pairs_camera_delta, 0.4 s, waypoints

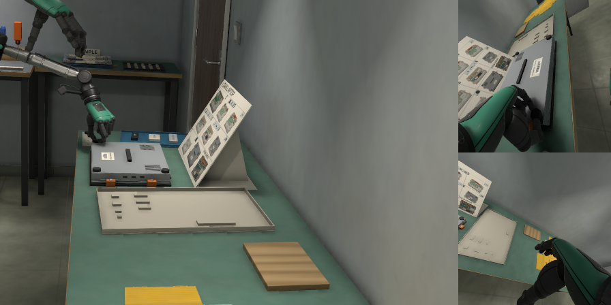R -390 -234 1488, -8 96 27, 99 9 -4, 96, tips 15 -12 123, 21 106 124, 4 106 125, -13 107 122, -28 104 102. L -445 -34 2238, -8 96 28, -71 -26 66, 10, tips 18 -29 107, 18 -63 108, 6 -45 62, -10 -43 56, -22 -41 51. Base. Camera 658, 8 -96 -27

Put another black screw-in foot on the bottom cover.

R: position x=+1 y=+0 z=+0 rotation rx=+0.1 ry=+0.0 rz=+0.1 | L: position x=+1 y=+3 z=-3 rotation rx=-3.4 ry=+40.7 rz=+11.5 grip=-10 thumb thumb_x=-1 thumb_y=-9 thumb_z=-5 index index_x=+2 index_y=+12 index_z=-6 middle middle_x=+0 middle_y=+1 middle_z=+1 ring ring_x=+0 ring_y=+0 ring_z=+0 little little_x=+1 little_y=+1 little_z=+1 | base forward=+0 left=-1 turn_left=+0.0
